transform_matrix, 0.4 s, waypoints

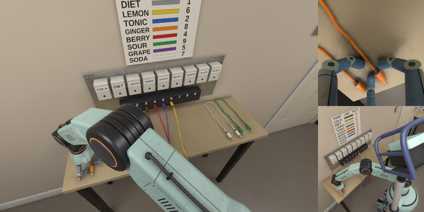R 445 412 822, -1 -1 -100, -87 -50 1, 29, tips 0 -23 133, 20 11 132, -19 11 133. Base. Camera 52 187 1515, 69 -20 -69, -28 -96 0
matrix: 0.496 -0.869 -0.007 0.445 -0.869 -0.496 -0.006 0.412 0.002 0.009 -1.000 0.822; gripper: 0.029; thumb: 0.000 -0.023 0.133; index: 0.020 0.011 0.132; middle: -0.019 0.011 0.133
base: 0.000 0.000 0.000

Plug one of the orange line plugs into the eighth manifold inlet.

matrix: 0.493 -0.870 -0.007 0.444 -0.870 -0.493 -0.006 0.412 0.002 0.009 -1.000 0.819; gripper: 0.019; thumb: 0.000 -0.018 0.133; index: 0.016 0.009 0.132; middle: -0.014 0.009 0.133
